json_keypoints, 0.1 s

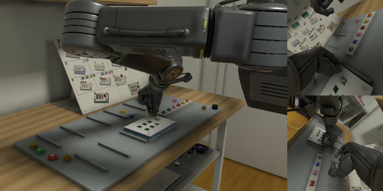R 442 -128 139, 0 0 -100, 34 94 0, 11, tips 15 23 90, 14 56 91, 6 36 62, -8 34 55, -18 33 50. L 431 -3 48, 0 0 -100, -90 43 -1, 8, tips 15 -28 105, 21 -47 106, 9 -50 106, -9 -34 54, -18 -33 49. Base. Camera -41 673 361, 58 -76 -30, -79 -61 3
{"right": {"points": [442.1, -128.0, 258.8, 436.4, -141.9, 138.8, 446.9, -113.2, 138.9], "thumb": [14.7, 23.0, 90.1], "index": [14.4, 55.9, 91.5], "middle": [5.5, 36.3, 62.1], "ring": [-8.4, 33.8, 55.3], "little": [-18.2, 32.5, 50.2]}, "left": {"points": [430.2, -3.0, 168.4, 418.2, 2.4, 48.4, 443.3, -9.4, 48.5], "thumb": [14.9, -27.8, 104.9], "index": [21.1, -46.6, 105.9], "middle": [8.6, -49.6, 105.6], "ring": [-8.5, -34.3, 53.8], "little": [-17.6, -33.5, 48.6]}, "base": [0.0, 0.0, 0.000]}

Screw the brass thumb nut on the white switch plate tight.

{"right": {"points": [442.1, -128.0, 258.8, 436.5, -141.9, 138.8, 447.0, -113.2, 138.8], "thumb": [14.7, 23.1, 90.0], "index": [14.0, 56.6, 91.4], "middle": [5.5, 36.4, 61.8], "little": [-17.9, 32.7, 49.9]}, "left": {"points": [429.9, -2.7, 168.2, 421.5, 1.2, 48.2, 439.6, -7.3, 48.3], "thumb": [10.4, -35.3, 102.3], "index": [21.7, -42.1, 104.5], "middle": [8.5, -47.1, 104.1], "ring": [-8.6, -34.3, 53.8], "little": [-17.3, -33.5, 48.7]}, "base": [0.1, 0.1, 0.000]}
